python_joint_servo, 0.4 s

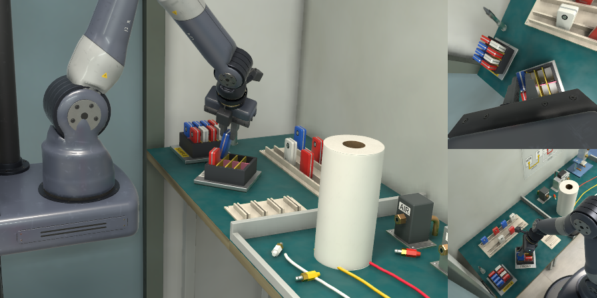R joints -2 29 112 54 38 95, 445 124 112, 20 51 -84, 71 -66 -23, 15. Torso joints 468. Base. Camera -234 -1405 677, 38 86 -34, 92 -39 3
arm.servo_j([-0.030, 0.498, 1.951, 0.942, 0.670, 1.660])
arm.gripper.move(0.015)
torso.move(0.468)
base.move(0.000, 0.000, 0.000)

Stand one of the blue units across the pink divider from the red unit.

arm.servo_j([-0.147, 0.472, 2.063, 1.094, 0.405, 1.494])
arm.gripper.move(0.011)
